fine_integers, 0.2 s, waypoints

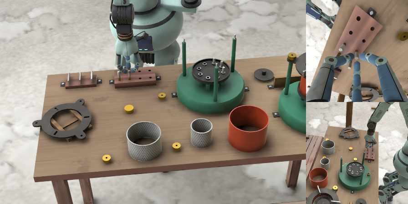R 322 59 80, -1 0 -100, 92 39 -1, 16, tips 0 -17 146, 14 8 146, -14 8 147. Base. Camera 1800 667 1289, -71 -25 -66, -29 96 -5
32175,5912,8041,-17330,-26128,76,1618,0,-1664,14628,1377,779,14644,-1375,781,14652,0,0,0

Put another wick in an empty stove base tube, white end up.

32180,5909,6741,-17370,-26154,76,1626,0,-1599,14639,1308,764,14634,-1405,789,14665,-3,-2,0
